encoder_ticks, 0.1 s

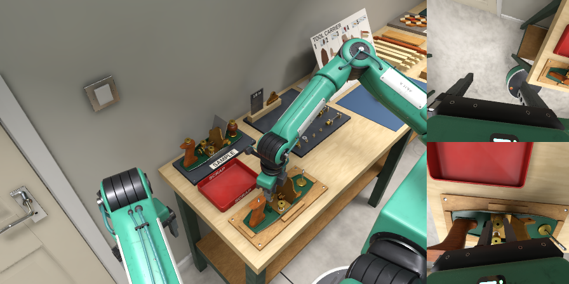R joints 116 1 -109 100 -66 69 78, 457 112 60, 0 0 -100, 20 -98 0, 25. L joints 161 73 -138 98 110 -109 20, 463 528 259, 0 0 -100, 0 -100 0, 110. Torso joints 508. Base. Camera 90 627 894, 56 -46 -69, -69 -72 -9
3363,2061,805,3183,1294,2830,2936,25,3884,2878,472,3164,3300,813,2278,110,508,0,0,2048

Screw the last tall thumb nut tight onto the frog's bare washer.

3402,2046,767,3182,1337,2791,3223,0,3884,2879,472,3165,3300,814,2279,110,508,0,0,2048
